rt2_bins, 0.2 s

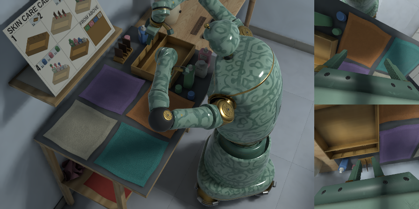R 564 -101 212, 25 -2 -97, 11 99 1, 30. L 406 162 187, 0 0 -100, 0 100 0, 110. Base. Camera 120 1198 1481, 18 -58 -79, -95 -31 1

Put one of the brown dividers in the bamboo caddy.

0 143 128 123 127 126 128 185 128 128 128 128 128 128 0 128 128 128
